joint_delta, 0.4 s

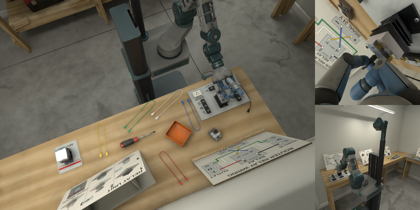R joints -34 122 20 128 1 -30 -91, 208 -441 968, 1 -88 -48, 100 3 -3, 0, tips 0 -7 157, -24 0 99, 0 12 156, -126 0 136. Torso joints 573. Base. Camera -241 -755 1996, 8 38 -92, 92 -37 -7

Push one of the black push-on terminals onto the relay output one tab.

R500499506502501492501500t500512493i500500501m500488494r500500499 B500500500
